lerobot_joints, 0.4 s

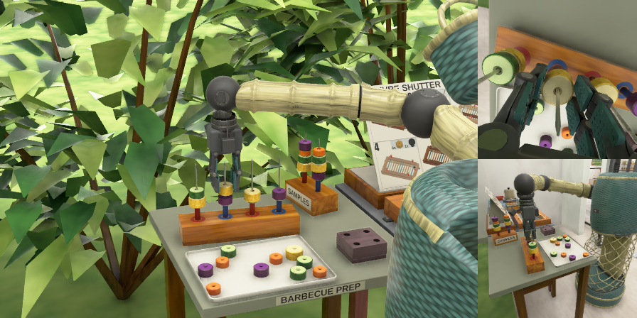R joints 101 2 88 67 101 92 -109, 816 220 150, 0 0 -100, -10 -100 0, 37. Torso joints 568. Camera -918 760 891, 89 -30 -35, -32 -95 -1
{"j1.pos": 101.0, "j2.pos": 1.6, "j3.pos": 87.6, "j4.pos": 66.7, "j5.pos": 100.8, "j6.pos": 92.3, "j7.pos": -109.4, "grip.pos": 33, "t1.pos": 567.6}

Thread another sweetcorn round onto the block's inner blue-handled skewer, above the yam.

{"j1.pos": 100.2, "j2.pos": 1.5, "j3.pos": 87.1, "j4.pos": 66.6, "j5.pos": 100.5, "j6.pos": 91.7, "j7.pos": -109.6, "grip.pos": 30, "t1.pos": 567.1}
